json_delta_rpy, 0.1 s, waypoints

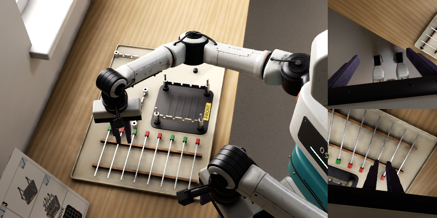R 509 -408 73, -1 1 -100, 92 -40 -2, 20. L 441 24 263, 0 0 -100, 0 -100 0, 128. Camera 704 362 1260, -24 -55 -80, -90 44 -4

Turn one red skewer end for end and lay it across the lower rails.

{"right": {"position": {"x": 32.5, "y": -0.3, "z": -36.4}, "rotation": {"roll": -0.5, "pitch": -0.8, "yaw": -13.5}}, "left": {"position": {"x": -0.1, "y": -0.2, "z": 0.0}, "rotation": {"roll": 0.0, "pitch": 0.1, "yaw": 0.0}}}
